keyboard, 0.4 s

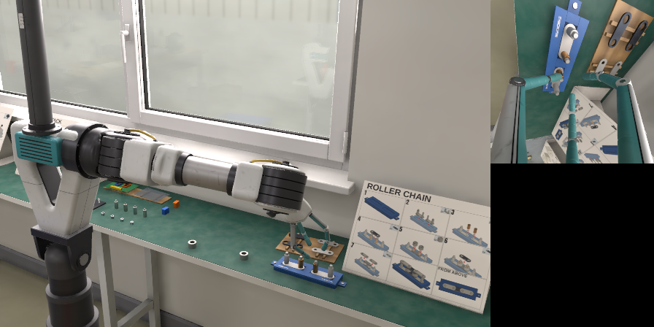R 221 804 1382, 37 91 19, 61 -39 68, 50, tips 0 -31 199, 27 16 200, -27 15 200. Base. Camera 893, 0 35 94, 100 -1 0

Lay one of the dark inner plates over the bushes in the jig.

> a26 f5 w88 k4 q8 j6
